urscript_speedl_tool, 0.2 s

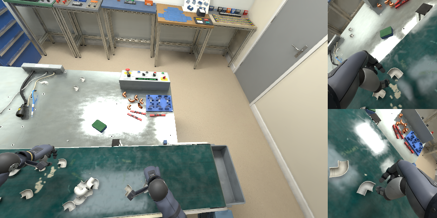R 26 812 85, 8 98 -20, -29 22 93, 3, tips 15 34 124, 16 60 125, 6 43 73, -10 40 65, -22 39 59. L -468 781 167, -4 98 -20, -12 -20 -97, 10, tips 15 -29 125, 15 -62 126, 6 -44 74, -10 -40 66, -22 -39 60. Base. Camera 1011, 11 83 55, 99 -13 0

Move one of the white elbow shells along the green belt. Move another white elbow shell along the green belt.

speedl(in_tool([0.002, 0.017, 0.033, 0.08, 0.00, -0.04]), a=5) # right
rq_move(243) # right
set_thumb([0.000, 0.000, 0.000]) # right
set_index([0.000, 0.000, 0.000]) # right
set_middle([0.000, 0.000, 0.005]) # right
set_ring([0.000, 0.000, 0.000]) # right
set_little([0.000, 0.000, 0.000]) # right
speedl(in_tool([0.015, -0.087, 0.119, -0.12, -0.02, 0.08]), a=5) # left
rq_move(238) # left
set_thumb([0.000, -0.002, 0.000]) # left
set_index([0.001, 0.011, 0.001]) # left
set_middle([0.000, 0.006, 0.000]) # left
set_ring([0.000, 0.000, 0.000]) # left
set_little([0.004, 0.000, 0.000]) # left
set_base([0.000, 0.000, 0.00])
